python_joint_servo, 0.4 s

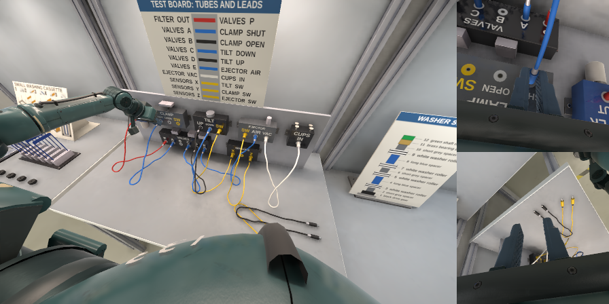R joints 119 118 -100 122 106 -97 -52, 259 -437 282, 19 34 -92, -88 47 -1, 28. L joints 84 70 -94 80 81 -45 15, 585 484 198, 58 1 -82, -1 100 0, 11. Torso joints 500. Base. Head 15 45. Camera 105 21 590, 68 18 -71, 26 -97 0
right.servo_j([2.079, 2.064, -1.748, 2.137, 1.848, -1.686, -0.915])
right.gripper.move(0.028)
left.servo_j([1.464, 1.227, -1.646, 1.398, 1.418, -0.791, 0.255])
left.gripper.move(0.011)
torso.move(0.500)
base.move(0.000, 0.000, 0.000)
head.move(0.262, 0.785)

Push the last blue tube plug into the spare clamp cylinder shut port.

right.servo_j([2.078, 2.050, -1.757, 2.129, 1.846, -1.679, -0.910])
left.servo_j([1.451, 1.168, -1.635, 1.329, 1.413, -0.746, 0.247])
left.gripper.move(0.000)
